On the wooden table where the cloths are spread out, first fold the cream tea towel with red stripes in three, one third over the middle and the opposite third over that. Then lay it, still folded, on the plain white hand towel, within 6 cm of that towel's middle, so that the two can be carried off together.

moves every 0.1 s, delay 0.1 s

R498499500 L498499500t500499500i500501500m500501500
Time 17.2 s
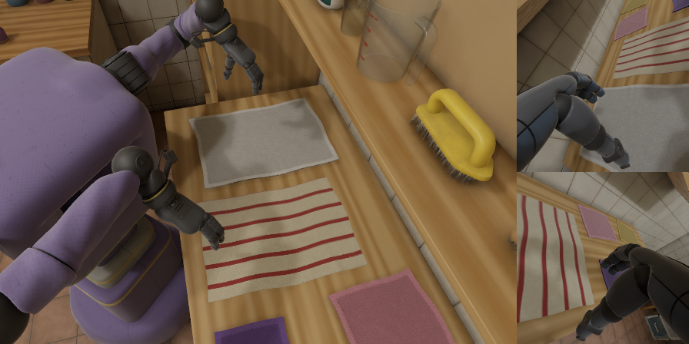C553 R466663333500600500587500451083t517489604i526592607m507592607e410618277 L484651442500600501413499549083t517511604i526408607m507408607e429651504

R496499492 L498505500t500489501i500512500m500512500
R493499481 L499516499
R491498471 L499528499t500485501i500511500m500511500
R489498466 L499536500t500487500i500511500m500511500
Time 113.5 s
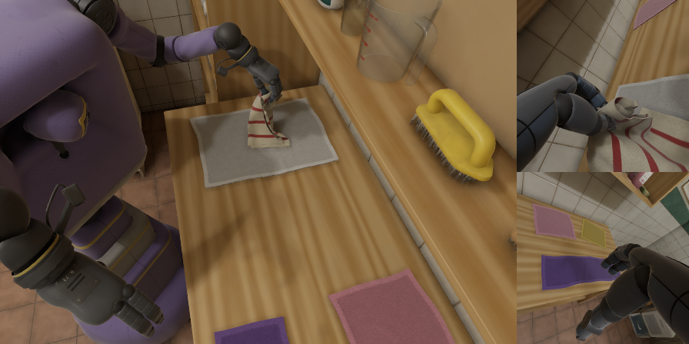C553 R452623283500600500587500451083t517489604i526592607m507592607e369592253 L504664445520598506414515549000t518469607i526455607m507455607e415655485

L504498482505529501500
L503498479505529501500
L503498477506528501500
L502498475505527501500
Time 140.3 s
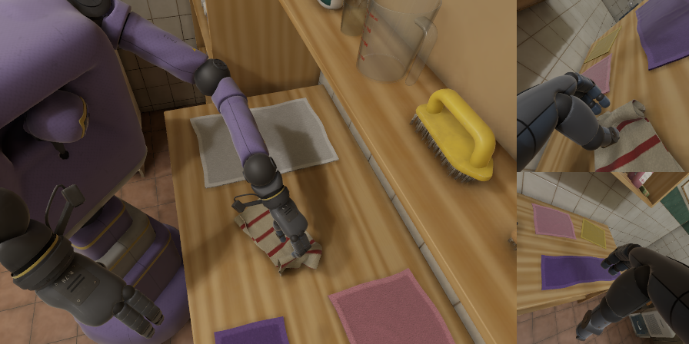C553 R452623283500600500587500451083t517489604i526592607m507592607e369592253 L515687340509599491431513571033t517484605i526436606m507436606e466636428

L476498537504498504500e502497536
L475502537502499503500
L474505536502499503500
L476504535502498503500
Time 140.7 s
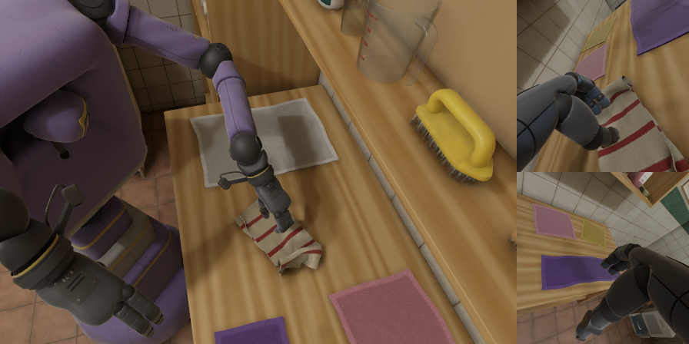C553 R452623283500600500587500451083t517489604i526592607m507592607e369592253 L505686356504600496429506570033t517484605i526436606m507436606e467635444

L480503529502499502500
L486502521502499501500
L492501511
hold
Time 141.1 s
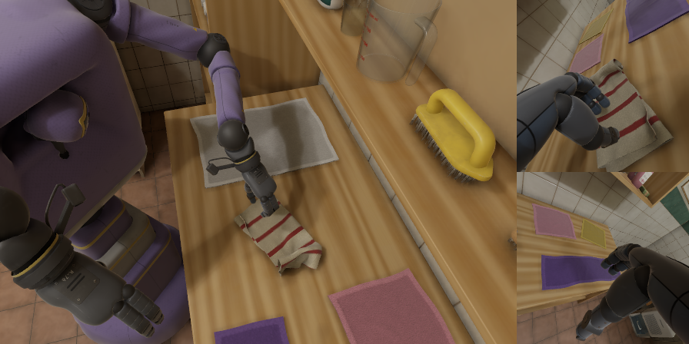C553 R452623283500600500587500451083t517489604i526592607m507592607e369592253 L497688367502600499427502568033t517484605i526436606m507436606e464635456

L498499500
hold
L499500500500501501500
L501508502500503501500
L503517504500506500500
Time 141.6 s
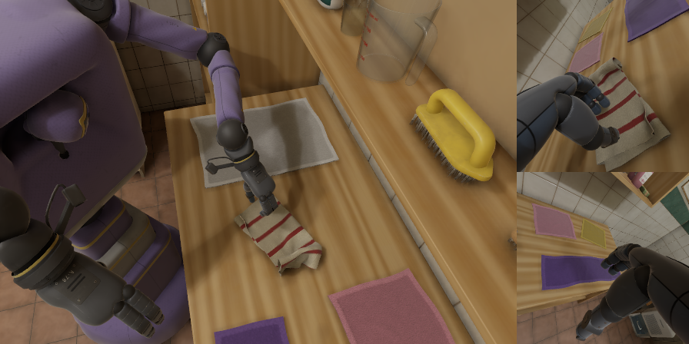C553 R452623283500600500587500451083t517489604i526592607m507592607e369592253 L497688367501600499427502569033t517484605i526436606m507436606e464635457

L504522506501507500500
L504521506501507501500
L502518504
L500515502
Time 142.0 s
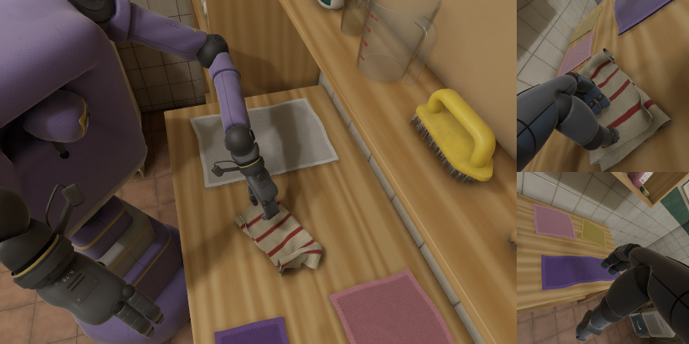C553 R452623283500600500587500451083t517489604i526592607m507592607e369592253 L499697369500600500434500575033t517484605i526436606m507436606e463636457

L499509500
L499505500
L499502500
L499502501
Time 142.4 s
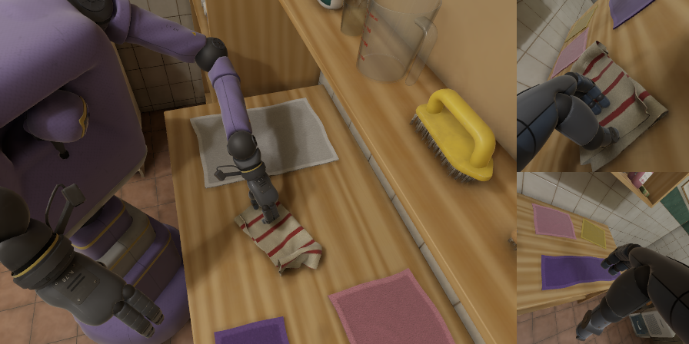C553 R452623283500600500587500451083t517489604i526592607m507592607e369592253 L499702369500600500435500576033t517484605i526436606m507436606e462638456

L499502501
L499503501
L496503503
L492502506
L488502510
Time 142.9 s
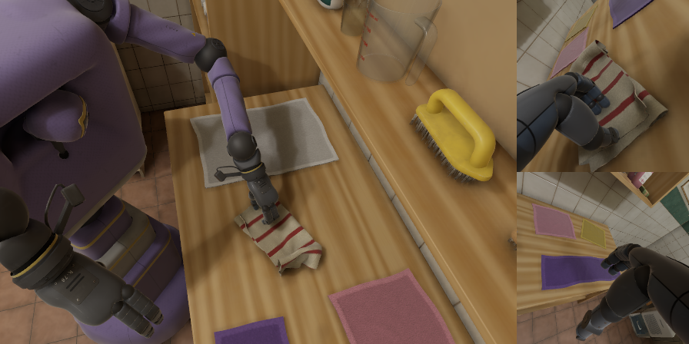C553 R452623283500600500587500451083t517489604i526592607m507592607e369592253 L499702369500600500435500576032t517484605i526436606m507436606e462638456

L485503512
L484503512t500503501
L485503511i500500501m500500501
L487503510
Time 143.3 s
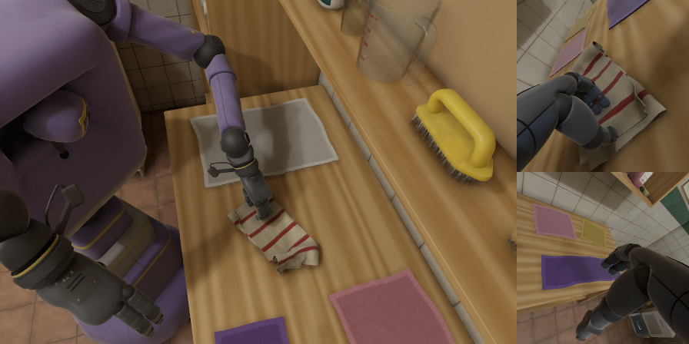C553 R452623283500600500587500451083t517489604i526592607m507592607e369592253 L494702373500600499435500576030t516482605i526436606m507436606e460639460

L488503509t501504501
L492504507t501505501
hold
Lm500500499
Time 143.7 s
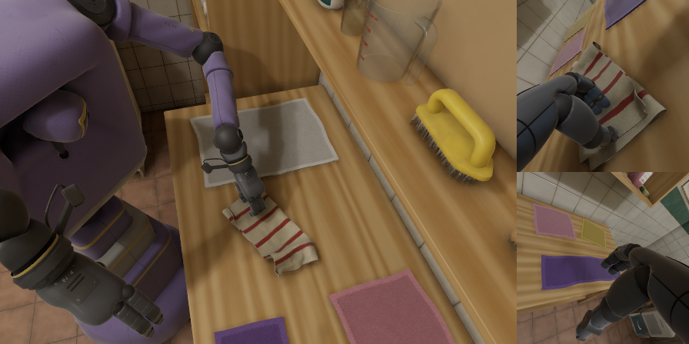C553 R452623283500600500587500451083t517489604i526592607m507592607e369592253 L490702375500600499435501576032t516482606i526435607m507435607e458639464

Lt501505500
Li500500499
Lt502505500
Lt501498500i500505500m500505500
Lt500496500
hold
Lt500496500i500505500m500505500
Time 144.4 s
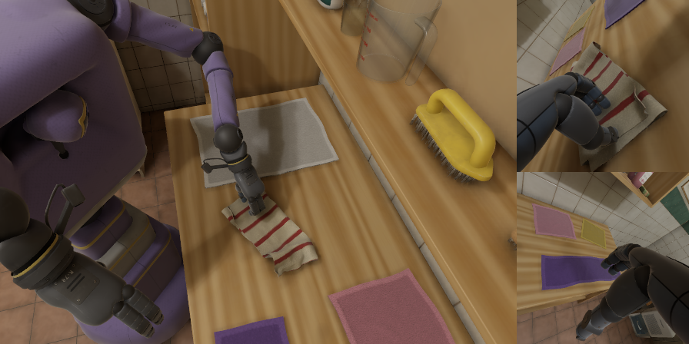C553 R452623283500600500587500451083t517489604i526592607m507592607e369592253 L490702375500600500435500576028t516482605i526438607m507438607e458638464

Lt501496500i500505500m500505500
Lt501495500i500505500m500505500
Lt501500500i500505500m500505500
Li500505500m500505500
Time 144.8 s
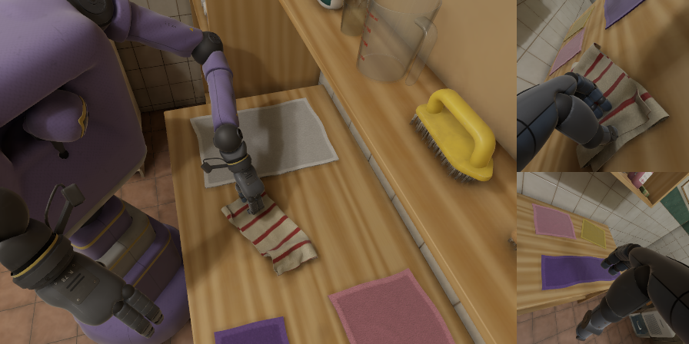C553 R452623283500600500587500451083t517489604i526592607m507592607e369592253 L490702375500600500435500576022t516481606i526444607m507444607e458638464

Li500505500m500505500
Li500505500m500505500
L498503502i500505500m500505500
Li500505500m500505500
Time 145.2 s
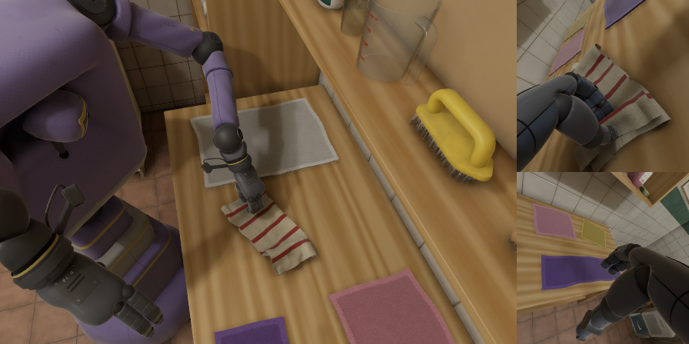C553 R452623283500600500587500451083t517489604i526592607m507592607e369592253 L490702375500600500435500576017t516482606i526449607m507449607e458638464

L498504502i500505500m500505500
Li500505500m500505500
Li500505500m500505500
Lt500496500i500501500m500501500
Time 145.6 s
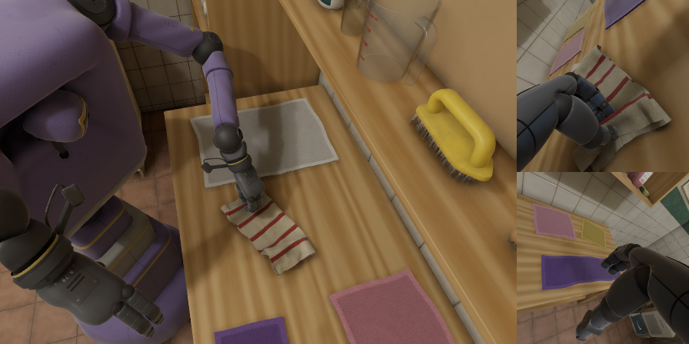C553 R452623283500600500587500451083t517489604i526592607m507592607e369592253 L490702375500600500435500576011t517482606i526455607m507455607e458638464

Lt501481496i500509495m500505497
Lt503467489i500517489m500510495
Lt505460481i500523483m500513492
Lt505464482
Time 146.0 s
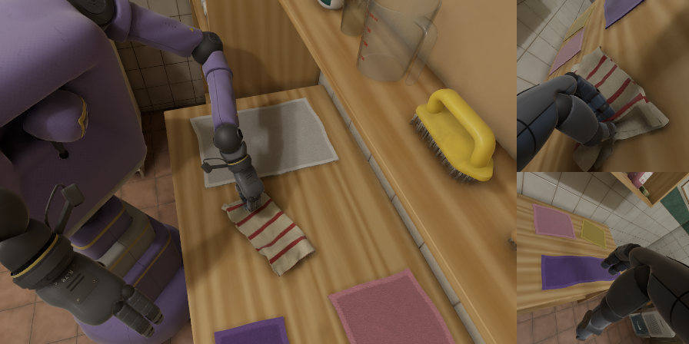C553 R452623283500600500587500451083t517489604i526592607m507592607e369592253 L490703375500600500435500576000t516475605i526460605m507460605e458638464

Li500522484m500512493
Lt505464481
Lt505463481i500523484m500513493
hold
Lm500513493
Lt505462480i500523483
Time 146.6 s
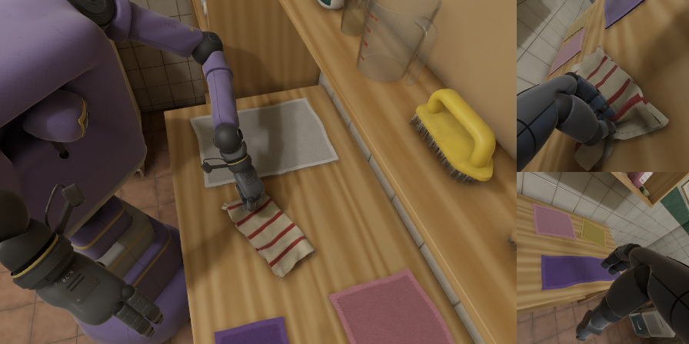C553 R452623283500600500587500451083t517489604i526592607m507592607e369592253 L490702375500600500435500576000t517475605i526461605m507461605e458639464

L499498501
L499491503500499499500
L499482505499498497500m500513492
L499472506499497496500
L500466506499496496500
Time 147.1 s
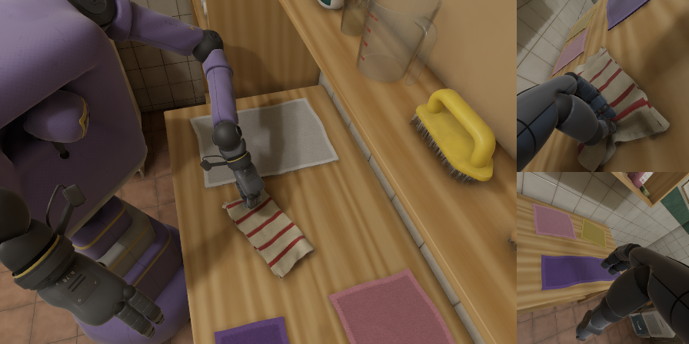C553 R453623283500600500587500451083t517489604i526592607m507592607e369592253 L490699376502600499434502575000t517474605i526461606m507461606e458637466

L501468505499496496500
L500476504499497497500
L499487502
hold
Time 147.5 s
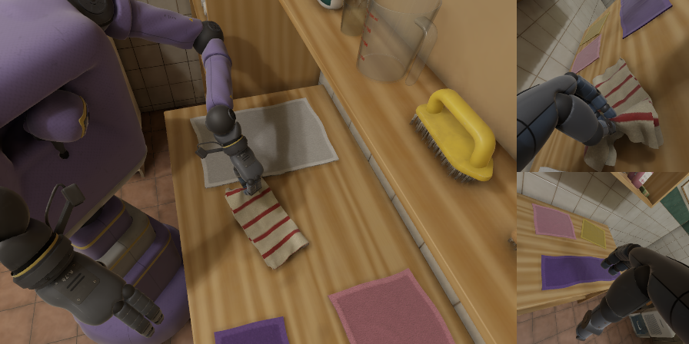C553 R452623283500600500587500451083t517489604i526592607m507592607e369592253 L490687378507600498430506571000t516474605i526461606m507461606e459634470

hold
hold
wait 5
L499499499e494511498
Le488520498
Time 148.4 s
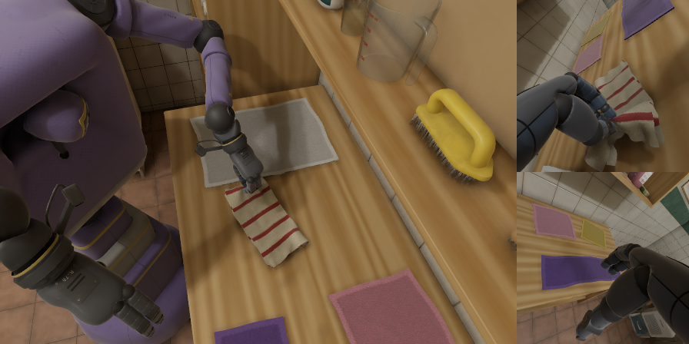C553 R452623283500600500587500451083t517489604i526592607m507592607e369592253 L490686378507600498430506571000t516474605i526461606m507461606e459633470

Le485523498
Le485522497
Le484522496
L498499500e484522494
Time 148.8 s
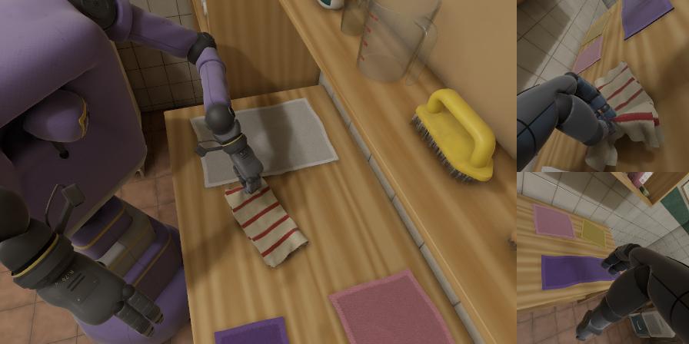C553 R452623283500600500587500451083t517489604i526592607m507592607e369592253 L490686378507600498430507571000t516474605i526461606m507461606e453642469

Le482523492
Le481523490
Le480523489
Le480523487
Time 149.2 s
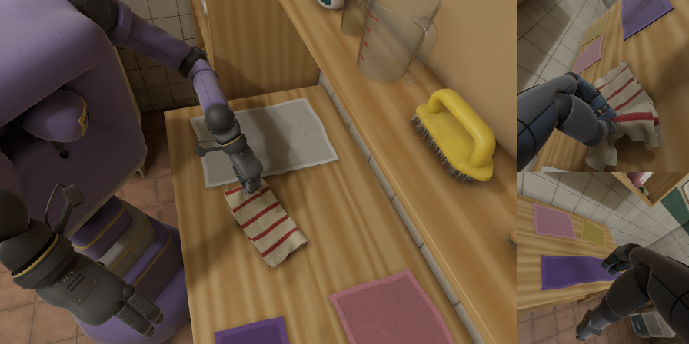C553 R452623283500600500587500451083t517489604i526592607m507592607e369592253 L490686378508600498430507571000t516474605i526461606m507461606e445652466

L499499500500500500500e479522484
Le483517486
hold
L499499501
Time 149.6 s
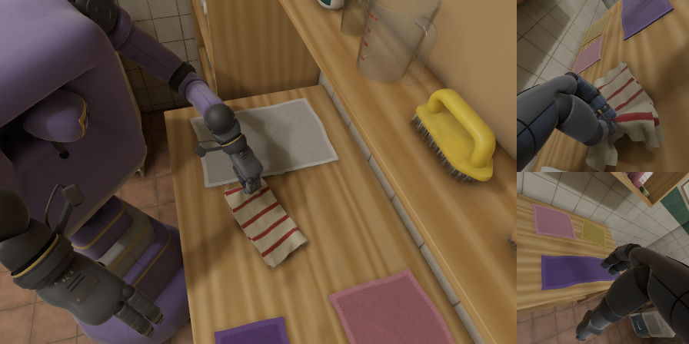C553 R452623283500600500587500451083t517489604i526592607m507592607e369592253 L490686378507600498430507571000t516474605i526461606m507461606e437660460

hold
hold
hold
L500485504499498498500
L501470509498497496500
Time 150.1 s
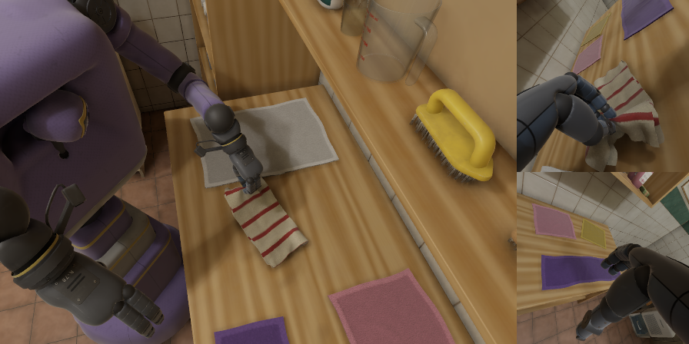C553 R452623283500600500587500451083t517489604i526592607m507592607e369592253 L490686378508600498430507571000t516474605i526461606m507461606e437661460

L503459514497496495500
L504454517497495494500
L505453521498494494500
L506457526498495495500
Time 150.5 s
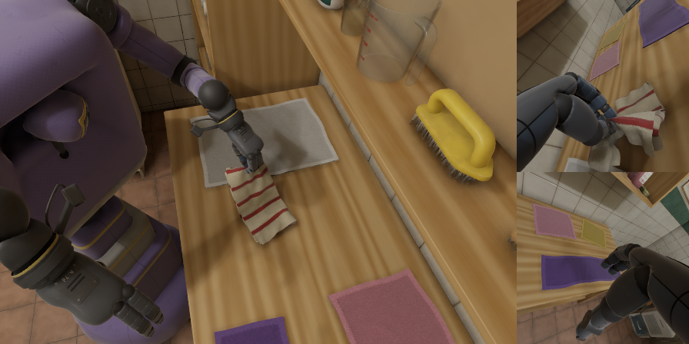C553 R452623283500600500587500451083t517489604i526592607m507592607e369592253 L492668384516599495426515566000t516474605i526461606m507461606e438658464

L509464533498496496500
L511472539498496496500e496486528
L512480543498497496500e489486532
L513486547499497496500e484485534
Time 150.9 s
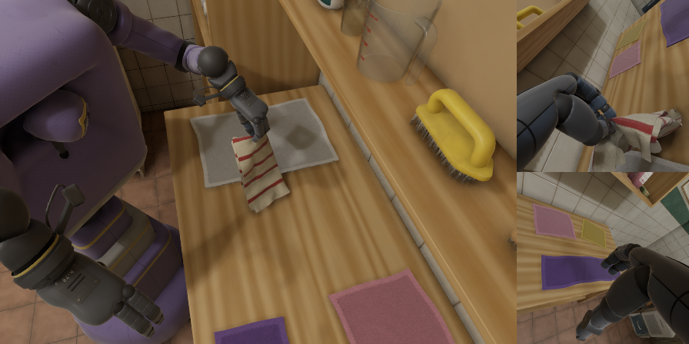C553 R452623283500600500587500451083t517489604i526592607m507592607e369592253 L496654399523597493423522560000t516474605i526461606m507461606e439652474

L514492549499497497500
L513496549499498498500
L513500549
L511503547501499500500
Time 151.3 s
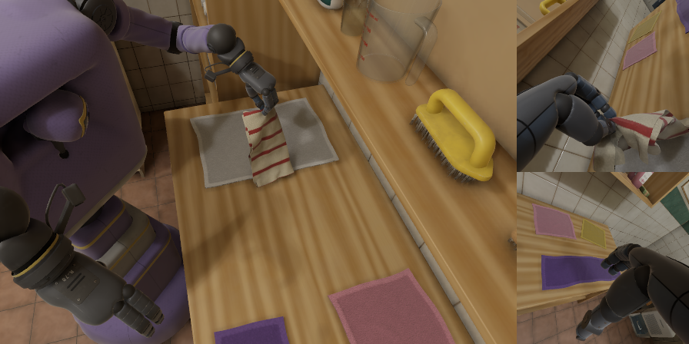C553 R452623283500600500587500451083t517489604i526592607m507592607e369592253 L502652420527596493423526558000t516474605i526461606m507461606e430645488

L501509539503497505500
L489515530504494509500
L479519522505493513500
L474522518506493515500
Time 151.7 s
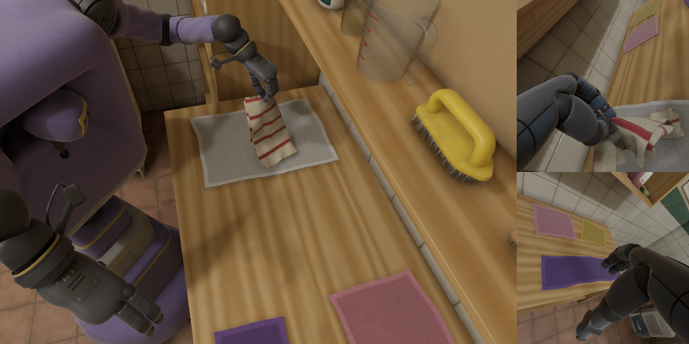C553 R453623283500600500587500451083t517489604i526592607m507592607e369592253 L500657435518598498418516554000t516474605i526461606m507461606e421643494

L474526515507494516500
L475529514508496517500
L476531513508498518500
L477531513508499517500t506462480
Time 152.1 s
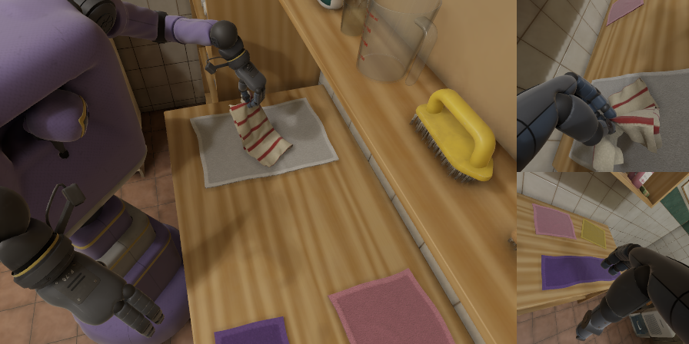C553 R452623283500600500587500451083t517489604i526592607m507592607e369592253 L489669442493599508413490548000t516474605i526461606m507461606e417642496

L480529511507500515500
L482526510505500512500
L484524509504500510500
L485524508504500509500
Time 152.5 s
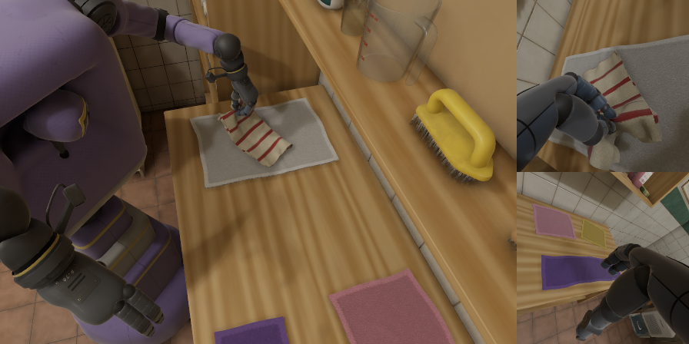C553 R453623283500600500587500451083t517489604i526592607m507592607e369592253 L480682447473595517417468546000t516474605i526461606m507461606e417640498

L487522507504500508500
L489519506503500507500
L493511503502500504500
L496503501
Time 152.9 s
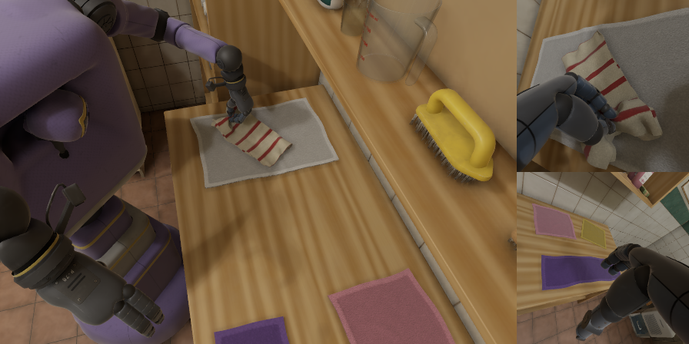C553 R452623283500600500587500451083t517489604i526592607m507592607e369592253 L475691449462590521422456544000t516474605i526460606m507460606e416640498

hold
L499498500
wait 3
L500498500
hold
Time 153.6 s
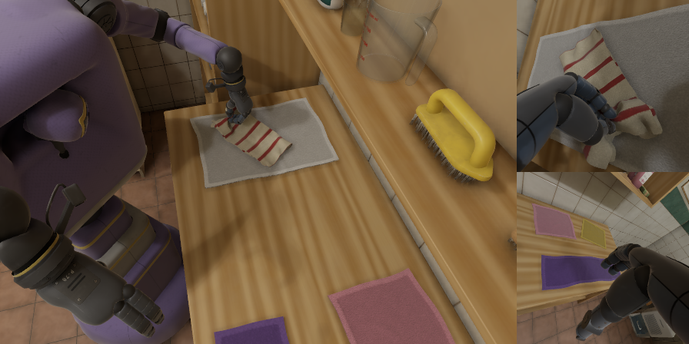C553 R452623283500600500587500451083t517489604i526592607m507592607e369592253 L475691449462590521422456544000t516474605i526460606m507460606e416641498

hold
hold
hold
L496503501499500498500
L493508502498500496500
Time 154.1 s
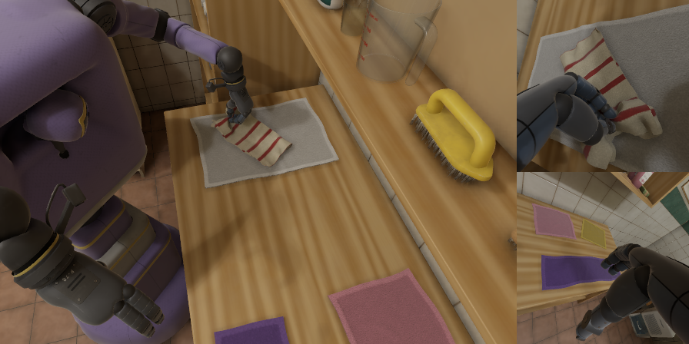C553 R452623283500600500587500451083t517489604i526592607m507592607e369592253 L475691450462590521422457544000t516474605i526460606m507460606e416640498

L493511503497500495500
L496511502497500495500
L499510501497500495500
L500508500497500495500t505463481m500513492
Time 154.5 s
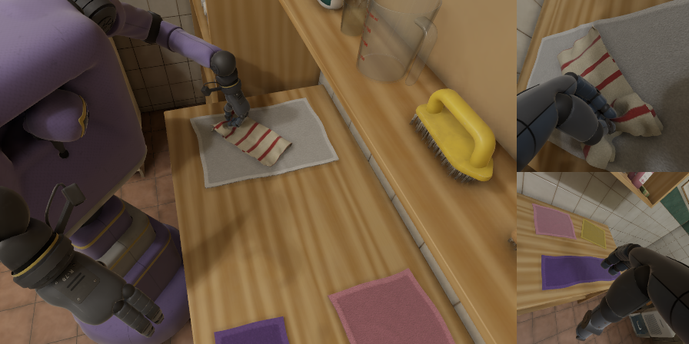C553 R452623283500600500587500451083t517489604i526592607m507592607e369592253 L474696450468593518419464546000t516474605i526460606m507460606e410643498

L500504500t504471488i500513490m500505496
Lt501492498i500493499m500489500
Lt500508501i500479501m500478501
Lt500512500i500478500m500480500
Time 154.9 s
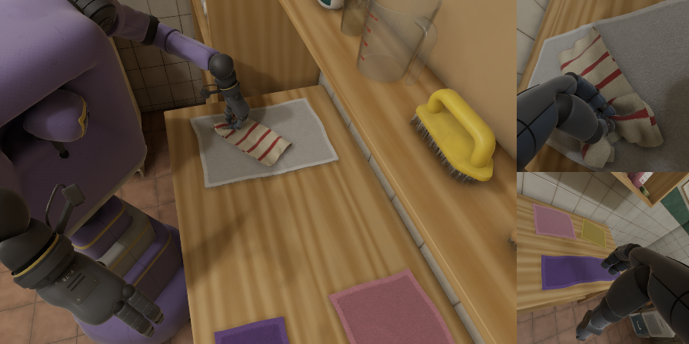C553 R452623283500600500587500451083t517489604i526592607m507592607e369592253 L474698450472595516418468547001t517471605i526455606m507455606e407644497

Lt500514501i500483500m500483500
Lt500506501i500492500m500493500
Lt500502500i500496500m500498500
Lt500499500m500501500
